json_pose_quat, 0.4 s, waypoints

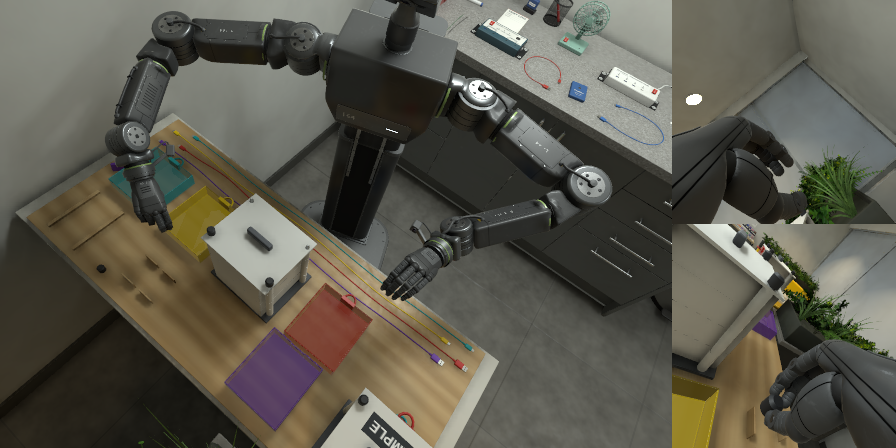R 523 -375 152, 19 17 -97, 70 67 25, 10, tips 12 26 104, 20 50 105, 5 47 104, -9 35 47, -18 35 42. L 546 146 281, 75 -44 -50, -43 25 -86, 26, tips 13 -20 104, 17 -59 105, 3 -58 105, -10 -59 102, -23 -61 92. Base. Camera 890 41 1010, -52 -4 -85, -30 94 14
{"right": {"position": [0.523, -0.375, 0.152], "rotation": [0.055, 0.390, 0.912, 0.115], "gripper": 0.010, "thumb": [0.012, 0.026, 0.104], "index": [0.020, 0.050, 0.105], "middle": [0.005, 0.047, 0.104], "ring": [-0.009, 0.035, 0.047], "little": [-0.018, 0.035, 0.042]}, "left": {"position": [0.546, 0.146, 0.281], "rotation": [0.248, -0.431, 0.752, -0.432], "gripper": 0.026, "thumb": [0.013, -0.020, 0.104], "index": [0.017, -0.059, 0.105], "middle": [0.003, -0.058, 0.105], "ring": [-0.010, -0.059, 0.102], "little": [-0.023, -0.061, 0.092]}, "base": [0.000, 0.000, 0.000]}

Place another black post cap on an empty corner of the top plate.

{"right": {"position": [0.455, -0.261, 0.232], "rotation": [0.034, 0.247, 0.960, 0.126], "gripper": 0.000, "thumb": [0.013, 0.039, 0.100], "index": [0.019, 0.043, 0.103], "middle": [0.005, 0.042, 0.102], "ring": [-0.008, 0.035, 0.047]}}
